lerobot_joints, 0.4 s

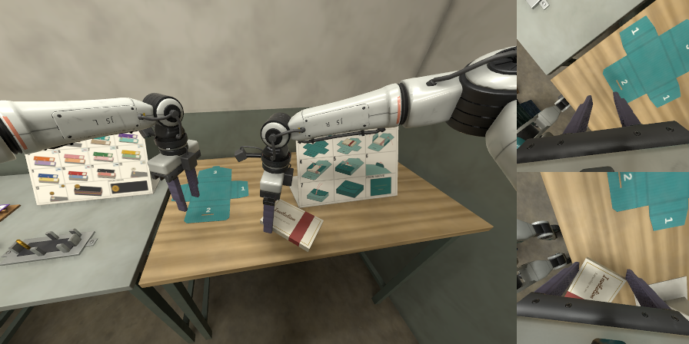R joints 115 27 -122 94 -68 70 -6, 483 -137 99, 1 0 -100, 89 -45 1, 112. L joints 107 15 -110 67 -69 84 108, 552 100 134, -2 3 -100, 87 -50 -3, 50. Torso joints 369. Base. Camera 155 -19 503, 78 -18 -59, -22 -97 0
{"right_j1.pos": 115.1, "right_j2.pos": 26.7, "right_j3.pos": -122.0, "right_j4.pos": 94.3, "right_j5.pos": -68.3, "right_j6.pos": 69.6, "right_j7.pos": -5.9, "right_grip.pos": 88, "left_j1.pos": 106.7, "left_j2.pos": 14.8, "left_j3.pos": -109.9, "left_j4.pos": 67.1, "left_j5.pos": -69.3, "left_j6.pos": 84.4, "left_j7.pos": 108.3, "left_grip.pos": 39, "t1.pos": 368.8, "forward.pos": 0.0, "left.pos": 0.0, "turn_left.pos": 0.0}

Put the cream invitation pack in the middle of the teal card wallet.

{"right_j1.pos": 119.5, "right_j2.pos": 27.1, "right_j3.pos": -121.3, "right_j4.pos": 97.4, "right_j5.pos": -65.1, "right_j6.pos": 71.9, "right_j7.pos": -1.8, "right_grip.pos": 78, "left_j1.pos": 106.8, "left_j2.pos": 14.7, "left_j3.pos": -109.9, "left_j4.pos": 67.1, "left_j5.pos": -69.3, "left_j6.pos": 84.5, "left_j7.pos": 108.4, "left_grip.pos": 39, "t1.pos": 368.1, "forward.pos": 0.0, "left.pos": 0.0, "turn_left.pos": 0.0}
